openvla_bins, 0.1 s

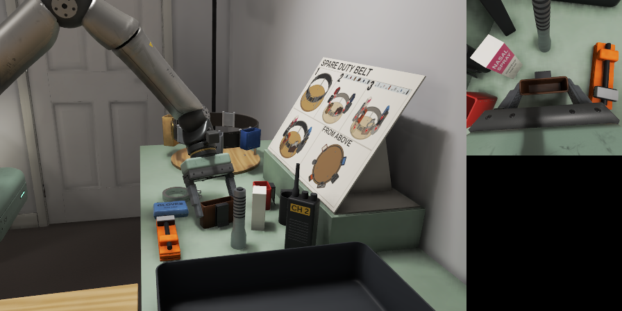R -36 120 890, 26 94 -21, -87 14 -47, 82. Camera 434, 2 -95 -32

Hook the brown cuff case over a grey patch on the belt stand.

128 120 126 128 128 128 168
